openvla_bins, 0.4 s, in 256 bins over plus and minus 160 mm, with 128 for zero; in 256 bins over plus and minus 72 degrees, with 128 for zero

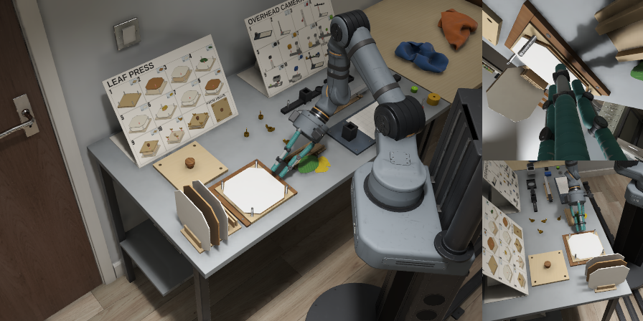R 115 27 1681, -61 79 8, 47 28 84, 26. Base. Camera 2057, 1 -71 -71

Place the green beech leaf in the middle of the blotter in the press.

128 128 128 128 128 128 53 128 128 128
